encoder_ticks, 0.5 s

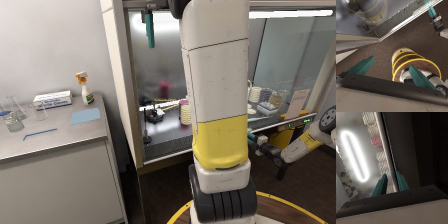R joints 4 82 7 81 129 62 -88, 800 85 17, 70 71 -9, -6 -6 -100, 29. L joints 26 -8 -2 78 -9 106 -31, 340 383 595, 0 0 -100, 0 -100 0, 110. Camera -197 146 671, 80 37 -48, 40 -91 -2
2093,2976,2127,2973,3514,2757,1051,29,2347,1954,2024,2933,1949,3253,1695,110

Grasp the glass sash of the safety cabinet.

2090,2959,2128,2987,3521,2743,1052,0,2347,1952,2024,2934,1950,3253,1694,110
